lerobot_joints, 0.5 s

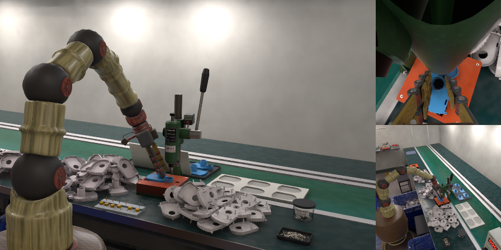R joints -11 13 43 72 -33 48 93, 696 20 87, 22 -37 -90, -87 -50 -1, 28. Torso joints 73. Base. Camera -725 -762 596, 89 42 -20, 43 -90 3
{"j1.pos": -11.3, "j2.pos": 13.3, "j3.pos": 42.6, "j4.pos": 72.0, "j5.pos": -32.9, "j6.pos": 47.7, "j7.pos": 93.0, "grip.pos": 21, "t1.pos": 72.6, "forward.pos": 0.0, "left.pos": 0.0, "turn_left.pos": 0.0}

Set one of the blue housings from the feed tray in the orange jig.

{"j1.pos": -12.4, "j2.pos": 13.2, "j3.pos": 43.9, "j4.pos": 72.1, "j5.pos": -36.7, "j6.pos": 47.5, "j7.pos": 97.1, "grip.pos": 12, "t1.pos": 72.6, "forward.pos": 0.1, "left.pos": 0.0, "turn_left.pos": 0.0}
